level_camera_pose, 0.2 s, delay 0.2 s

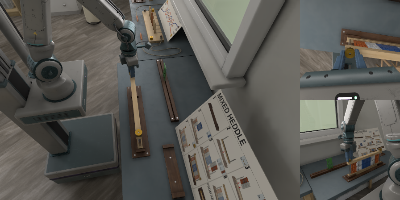R -99 635 663, -1 100 0, 37 0 -93, 25. Camera 790, -1 79 61, 100 1 0
R475659416499600500537500407025

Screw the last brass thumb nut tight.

R475659416499600500537500407000
